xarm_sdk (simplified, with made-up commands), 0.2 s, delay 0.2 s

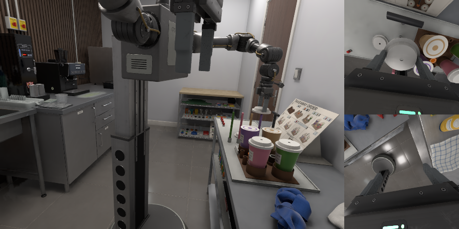R 372 -513 461, 0 0 -100, 0 -100 0, 110. L 530 325 237, -1 0 -100, 26 -97 -1, 80. Base. Camera 462 -822 463, -37 89 -27, 92 39 5
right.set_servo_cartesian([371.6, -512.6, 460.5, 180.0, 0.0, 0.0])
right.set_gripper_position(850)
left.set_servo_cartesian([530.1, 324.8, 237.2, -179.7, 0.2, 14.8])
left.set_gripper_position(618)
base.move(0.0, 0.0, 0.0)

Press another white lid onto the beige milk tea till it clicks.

right.set_servo_cartesian([371.4, -512.3, 460.6, 180.0, 0.0, 0.0])
left.set_servo_cartesian([577.5, 231.4, 225.3, -179.9, -0.2, 14.7])
left.set_gripper_position(542)
